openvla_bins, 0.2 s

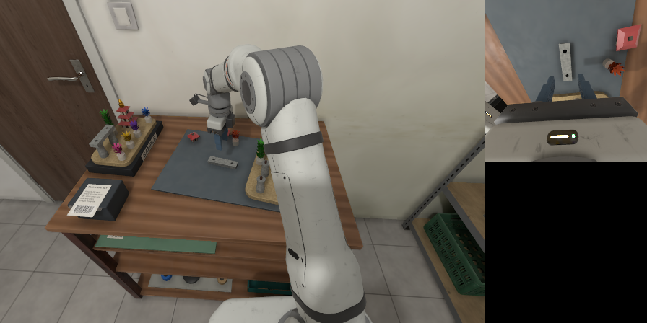R -72 -69 818, -1 71 71, 29 -68 68, 45. Camera 651, 0 -71 -71

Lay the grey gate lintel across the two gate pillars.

126 147 148 127 129 126 105
